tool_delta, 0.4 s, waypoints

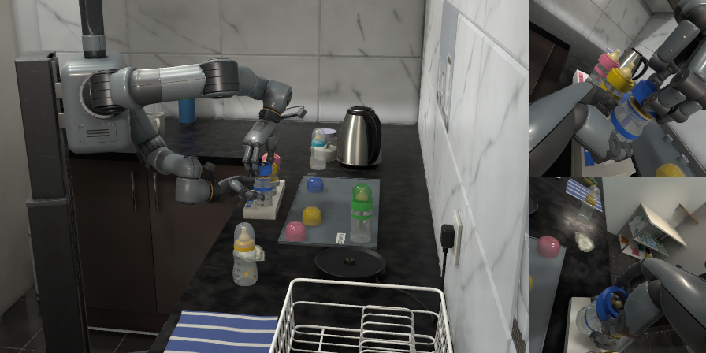R -16 584 1825, 1 100 1, -64 1 -77, 49, tips 17 12 124, 26 79 125, 6 77 124, -14 42 57. L -16 662 1831, 96 26 -15, -16 1 -99, 49, tips 17 -13 124, 26 -79 125, 6 -79 124, -14 -42 56. Base. Camera 727, 0 32 95, 100 1 0

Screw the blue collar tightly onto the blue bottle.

R500499501500500500485t502525496i499487498m500488497r500500500 L500500500500500500485t502476496i499513498m500512497r500500500 B500500500
